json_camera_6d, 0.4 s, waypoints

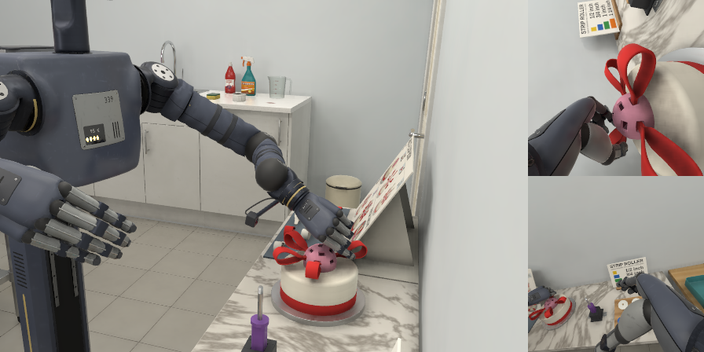R -211 53 586, 42 44 79, 82 18 -54, 96, tips 15 -12 123, 21 106 124, 4 106 125, -13 107 122, -28 104 102. L 170 155 999, 71 61 35, -24 -26 94, 17, tips 15 -24 125, 15 -70 126, 7 -42 72, -10 -40 64, -22 -40 57. Base. Camera 545, 2 -96 -29
{"right": {"position": [-0.211, 0.053, 0.586], "rotation": [0.386, -0.877, 0.285, 0.820, 0.185, -0.542], "gripper": 0.096, "thumb": [0.015, -0.012, 0.123], "index": [0.021, 0.106, 0.124], "middle": [0.004, 0.106, 0.125], "ring": [-0.013, 0.107, 0.122], "little": [-0.028, 0.104, 0.102]}, "left": {"position": [0.170, 0.155, 0.999], "rotation": [-0.663, 0.748, 0.040, -0.238, -0.261, 0.935], "gripper": 0.017, "thumb": [0.015, -0.024, 0.125], "index": [0.015, -0.070, 0.126], "middle": [0.007, -0.042, 0.072], "ring": [-0.010, -0.040, 0.064], "little": [-0.022, -0.040, 0.057]}, "base": [0.000, 0.000, 0.000]}

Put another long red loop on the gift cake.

{"right": {"position": [-0.211, 0.053, 0.586], "rotation": [0.386, -0.877, 0.285, 0.820, 0.185, -0.542], "gripper": 0.096, "thumb": [0.015, -0.012, 0.123], "index": [0.021, 0.106, 0.124], "middle": [0.004, 0.106, 0.125], "ring": [-0.013, 0.107, 0.122], "little": [-0.028, 0.104, 0.102]}, "left": {"position": [0.179, 0.120, 1.009], "rotation": [-0.584, 0.804, 0.108, -0.095, -0.200, 0.975], "gripper": 0.017, "thumb": [0.015, -0.023, 0.125], "index": [0.015, -0.070, 0.125], "middle": [0.006, -0.043, 0.074], "ring": [-0.010, -0.040, 0.065], "little": [-0.021, -0.040, 0.059]}, "base": [0.000, 0.000, 0.000]}
